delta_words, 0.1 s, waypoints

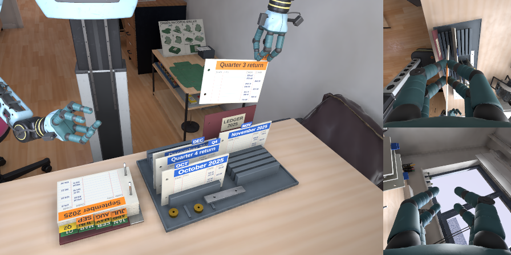R -241 432 593, 89 -36 -27, -38 -92 -4, 26, tips 19 -21 131, 19 21 131, -19 21 131, -19 -21 131. L 241 316 822, -9 100 -3, 27 0 -96, 0, tips 18 5 130, 19 -6 131, -19 -6 130, -19 6 130. Base. Camera 1438, 4 59 81, 100 -6 0

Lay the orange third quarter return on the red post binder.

R right 14 up 24 near 2 tipnear 1 ccw 10 tipright 5 close 1t500500500i500500500m500500500r500499500 L left 42 up 3 near 41 tipnear 4 cw 13 tipleft 7 open 1t500476485i500535472m500533474r500467475 B500499500
